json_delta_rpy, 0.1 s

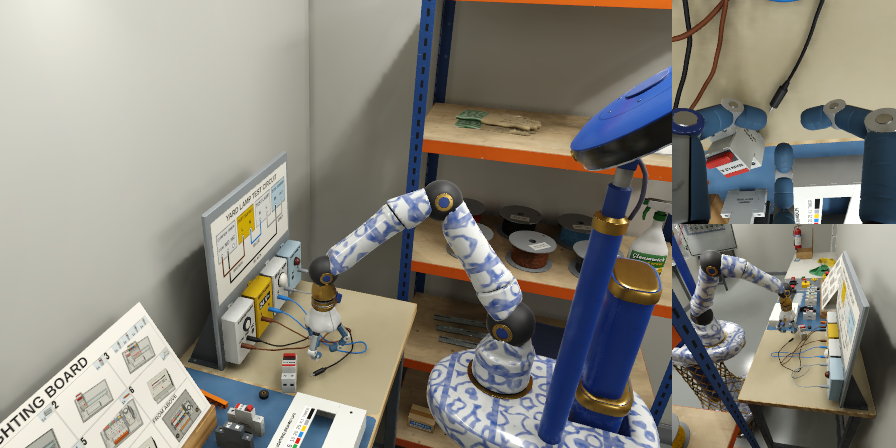R 507 90 77, 1 0 -100, -83 56 -1, 34, tips 0 -25 132, 21 12 133, -22 12 132. Base. Camera 119 1094 1013, 30 -84 -46, -94 -34 1

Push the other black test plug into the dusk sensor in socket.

{"arm": {"position": {"x": -0.8, "y": -1.4, "z": -6.9}}}
